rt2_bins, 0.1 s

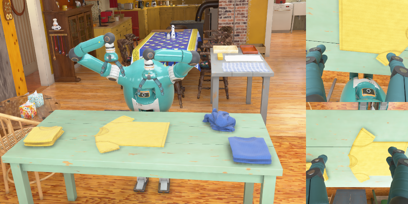R 343 -166 1101, 0 0 -100, -5 100 0, 126, tips 0 -73 146, 12 72 147, -12 72 147. L 501 107 1029, 0 0 -100, 5 -100 0, 126, tips 0 73 146, 12 -73 147, -12 -73 147. Base. Camera 2310 417 1661, -92 -15 -35, -15 99 -4

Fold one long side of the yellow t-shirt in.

0 135 127 122 128 128 136 9 128 130 129 128 127 129 128 127 129 131 130 124 128 128 136 9 128 126 129 128 129 129 128 129 129 128 128 128
